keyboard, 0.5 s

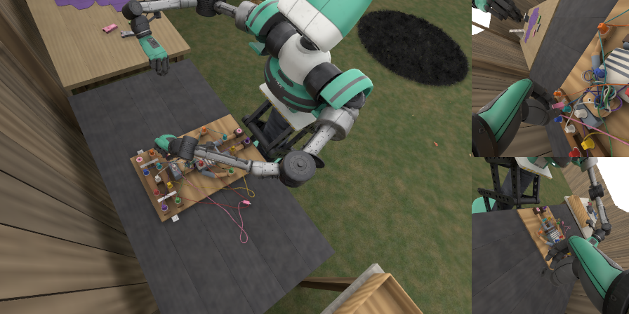R -233 704 749, -11 98 -17, 83 0 -56, 11, tips 22 31 124, 21 63 126, 5 50 120, -9 33 67, -20 34 60. L -174 800 410, -35 92 -17, 43 0 -90, 1, tips 22 -36 125, 21 -59 127, 5 -44 117, -9 -33 67, -20 -34 60. Base. Camera 928, 11 88 46, 99 -12 0

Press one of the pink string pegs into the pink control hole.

L> a102 f42 w23 k9 q8 j15 x1
